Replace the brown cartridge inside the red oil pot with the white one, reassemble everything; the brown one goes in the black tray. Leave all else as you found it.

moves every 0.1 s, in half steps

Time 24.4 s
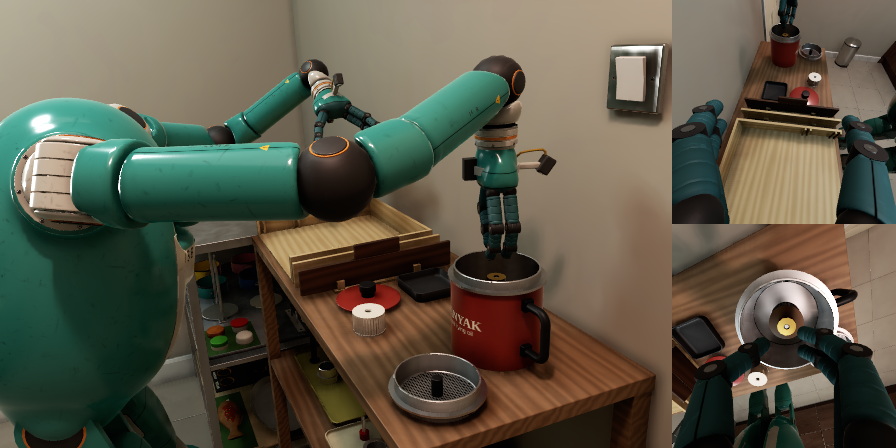C518 R552571452500600500502500400030t500476645i512523647m488523647e495531407 L503545564532556424408499461126t500575645i512426647m488426647e420552611

hold
hold
hold
R503518500500514500500t500498500i500502500m500502500
R504534498500528500500
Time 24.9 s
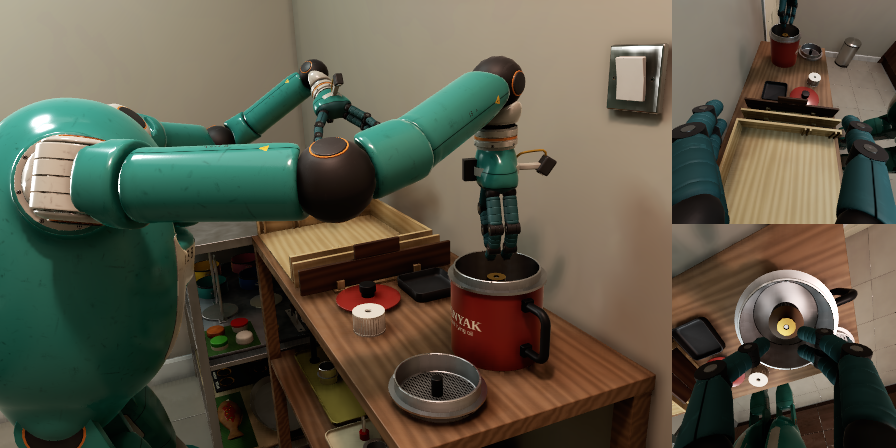C518 R552573452500600500498500400031t500475645i512523647m488523647e495532407 L503545564532556424408499461126t500575645i512426647m488426647e420552611

R504542498500526500500i500502500
R503538500501520498500
R502536501
R500528500
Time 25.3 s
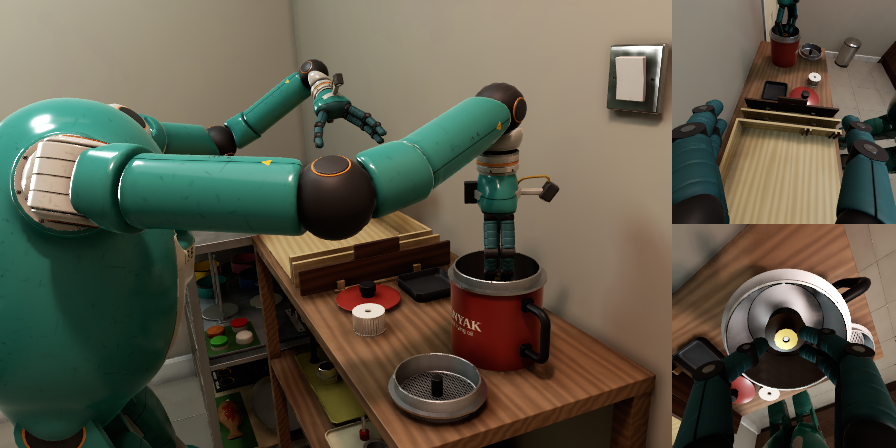C518 R552581452500600500483500402034t500474645i512525647m488525647e495537406 L503545564532556424408499461126t500575645i512426647m488426647e420552611

R500518500
hold
hold
hold
Rt500505500i500495500m500495500
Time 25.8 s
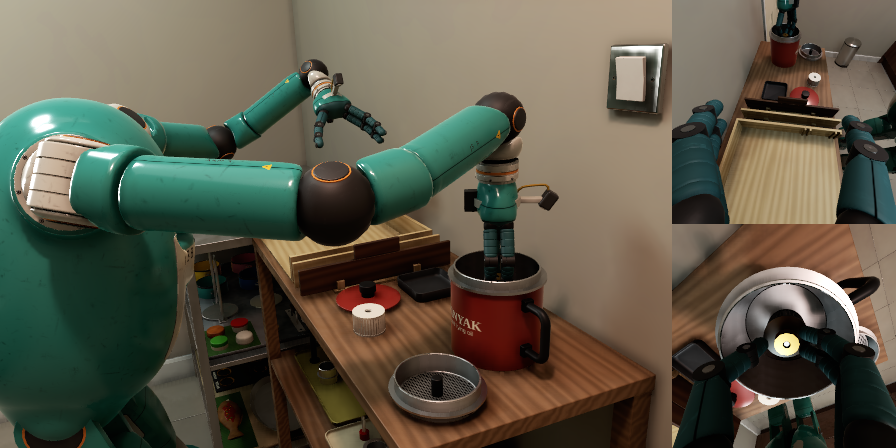C518 R552583452500600500483500402034t500474645i512525647m488525647e495538406 L503545564532556424408499461126t500575645i512426647m488426647e420552611

hold
Rt500505500i500495500m500495500
Rt500505500i500495500m500495500
Rt500505500i500494500m500495500
